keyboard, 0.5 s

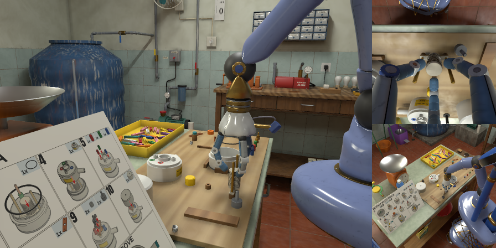R 131 283 672, 1 100 1, -76 1 -65, 37, tips 0 -25 147, 24 14 147, -23 13 147. Base. Camera 371, 0 25 97, 100 -1 0

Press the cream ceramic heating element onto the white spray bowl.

> f6 x27 thumb 0 14 -7 index -18 -11 -10 middle 18 -11 -11
